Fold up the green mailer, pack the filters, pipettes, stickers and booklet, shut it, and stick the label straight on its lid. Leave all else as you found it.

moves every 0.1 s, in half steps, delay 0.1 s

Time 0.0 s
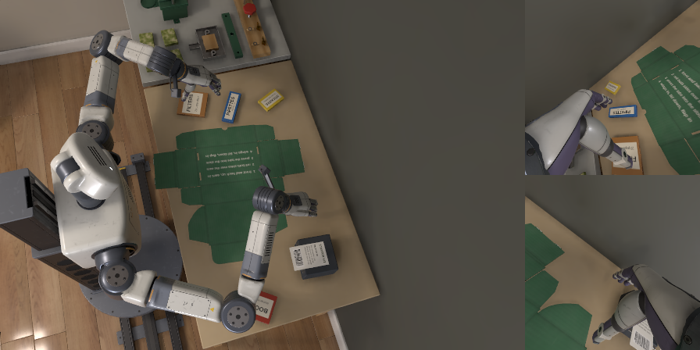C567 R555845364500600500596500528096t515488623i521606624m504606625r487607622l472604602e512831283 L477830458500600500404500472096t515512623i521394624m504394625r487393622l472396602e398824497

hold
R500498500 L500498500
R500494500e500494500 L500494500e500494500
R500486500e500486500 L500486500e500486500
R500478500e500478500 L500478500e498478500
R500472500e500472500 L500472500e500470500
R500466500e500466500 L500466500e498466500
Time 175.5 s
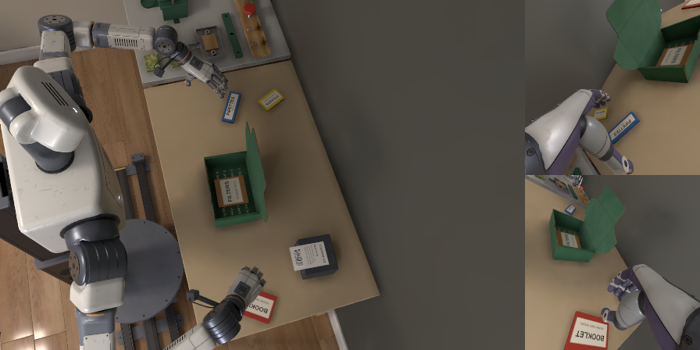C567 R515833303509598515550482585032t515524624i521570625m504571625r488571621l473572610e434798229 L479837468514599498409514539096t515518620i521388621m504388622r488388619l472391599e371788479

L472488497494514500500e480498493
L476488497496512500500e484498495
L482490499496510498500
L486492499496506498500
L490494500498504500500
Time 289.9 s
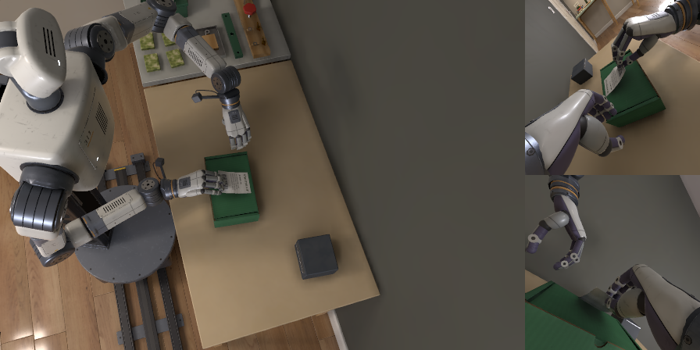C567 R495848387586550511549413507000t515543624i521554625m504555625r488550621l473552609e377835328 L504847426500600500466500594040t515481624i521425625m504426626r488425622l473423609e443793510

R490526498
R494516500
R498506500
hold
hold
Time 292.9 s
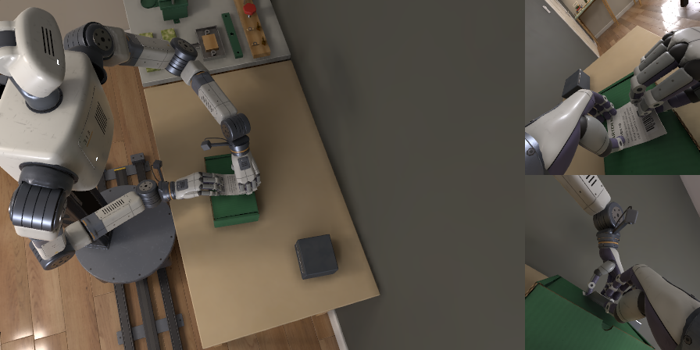C567 R493851387586550511549413508012t515534624i521561625m504562625r488557621l473560609e378835327 L512855390500600500466500594041t515482624i521425625m504426625r488425622l473423609e460810480

R470498493 Lm500497501
R462496493t500499499 Lm499497502
R468496495t499501499
Rt499502499 Lt496498500m499498502
Rt498502500 Lt496500501
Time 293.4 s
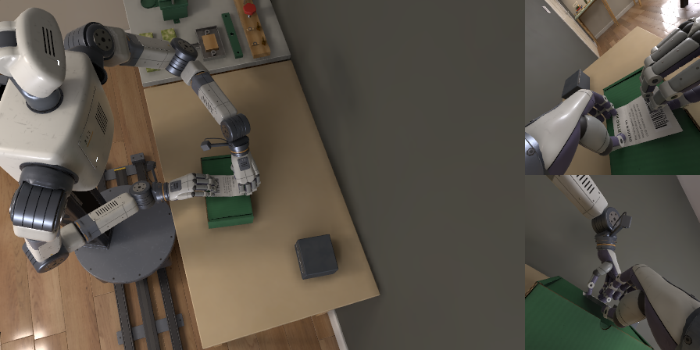C567 R488851386586550511549413507018t516528624i521561625m504561625r488562622l473564609e373833324 L512855389500600499466501594038t518478624i521427625m504425625r488425622l473423609e460810480

Rt498503500 Lt496501501i500499501
Rt500503500 Lt495502500i500499500
Lm500499501
Lt495503500
Lt495503500
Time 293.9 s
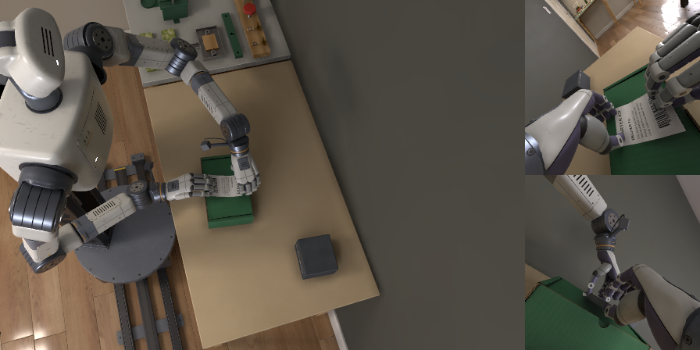C567 R486851385586550511549413507014t515532624i521561625m504561625r488562622l473564609e372833324 L512855389501600499466501594037t516478624i521426625m504425626r488425622l473423609e460810480

R504504502 Lt495504500m500499501
hold
R504502500 Lt496504500
hold
Lt497503500
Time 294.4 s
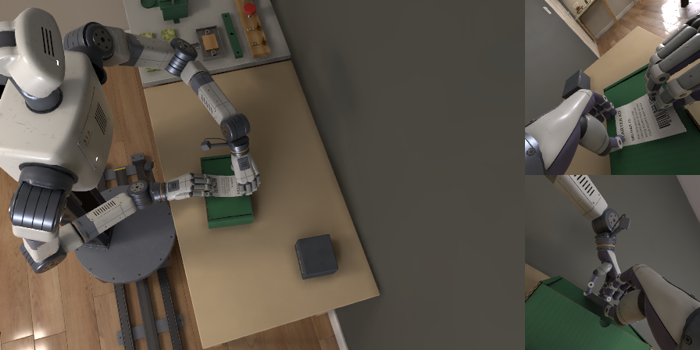C567 R487851386586550511549413507014t515532624i521561625m504561625r488562622l473564609e373833324 L512855389501600499466501594040t514480624i521426625m504425626r488425622l473423609e460810480

R504500496500500502500 Lt498503500
R509498472498500508500
R516494447497498516500 Lm500499500
R518492433499498518500e464486499 Lt499503500
R519492431499498518500e468488503 Lt499503501
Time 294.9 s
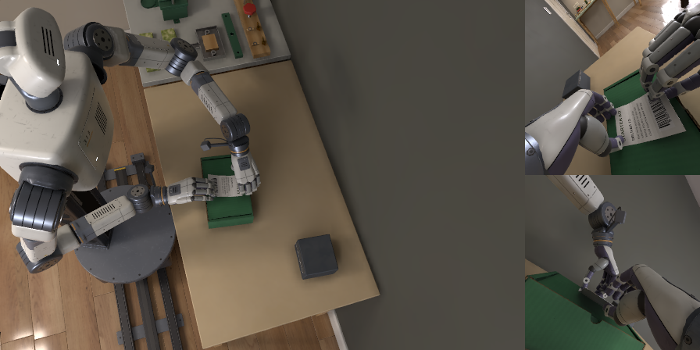C567 R488850380583555511554416509014t515532624i521561625m504561625r488562622l473564609e369832324 L512855389501600499466501594040t514481624i521426625m504425625r488425622l473423609e460810480

R520500437497500516500e482494501 Lm500500501
R522504447498500512500e496498498 Lt500502501
R519514465e511502482 Lt501496500i500503500m500502500
R515522481500500502500e519504471 Lt501501500i500501500m500501500
R508524492e519504471
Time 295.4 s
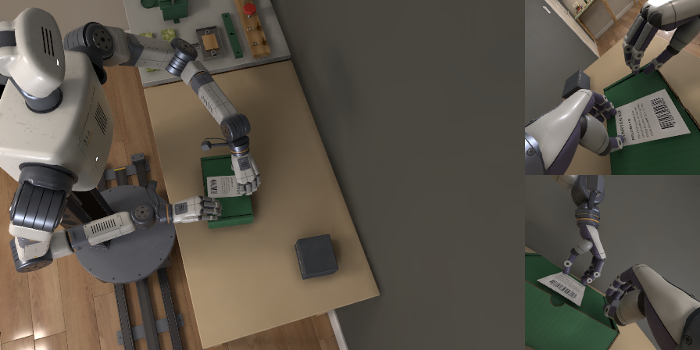C567 R492851365576564511563423510014t515532624i521561625m504561625r488562622l473564609e366830322 L512855389501600500466501594040t514480624i521426625m504425625r488425622l473423609e460810480

R506520498 L498516506t501502500i500499500m499501500
L486516501i500498500
Rt500498501 L474516499500502502500
R502504502t499496502 L464516495500504502500t503502501
Rt499495502 L462514495e490502510
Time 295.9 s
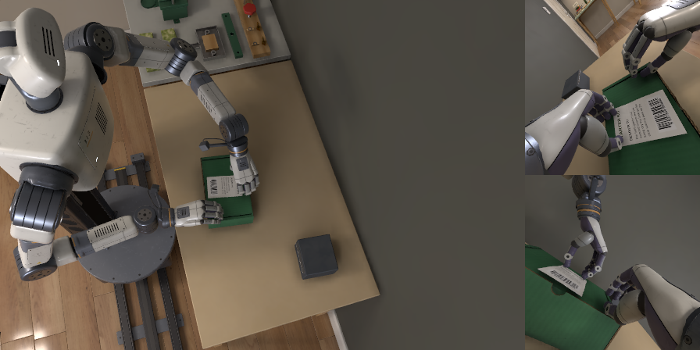C567 R493854364576564511563423510010t515536623i521561625m504561625r488562622l473564609e369831318 L511855389501600500466501594039t512480624i521426625m503426625r488425622l473423609e459810480

R502504500t500494502 L458514492t505503501m501500500
Rt500492502 L452516492500502504500t506503501i500499501
Rt500491502 L448516492
Rt500490502 L446516492m502499500
Rt500489502 L446516492
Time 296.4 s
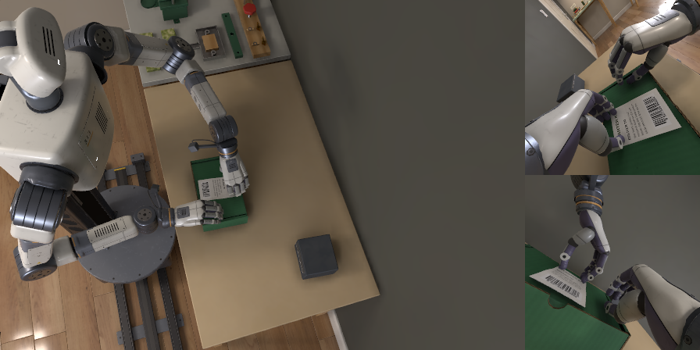C567 R493854364576564511563423510009t515537623i521561625m504561625r488562622l473564609e369831318 L502855387501600500467501594040t516480624i521425626m503427625r488425622l473423609e457811483

L452516494i500501500
Rt500488502 L454516496
Rt500488503 L454516496t505502501
Rt500487503 L468514499i501501500
Rt500486503 Lt505501501
